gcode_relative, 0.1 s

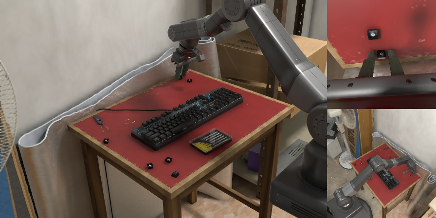R 788 -172 23, 30 -1 -95, 6 100 1, 27. Base. Camera -246 918 710, 63 -60 -49, -71 -71 -5

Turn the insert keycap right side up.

G91 G1 X0.0 Y0.0 Z0.0 A0.0 B0.0 C0.0 S15.0
